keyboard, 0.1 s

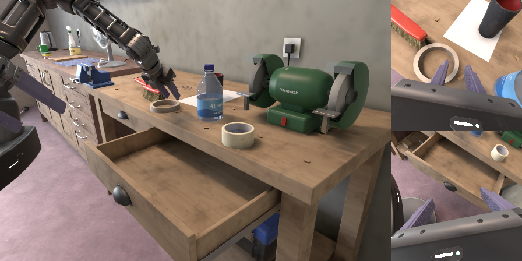R -322 169 504, 39 75 53, 92 -36 -17, 110. L -107 287 1040, 30 76 57, 89 0 -46, 38. Camera 1235, -2 39 92, 100 4 0

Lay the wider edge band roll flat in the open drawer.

L> f4 w2
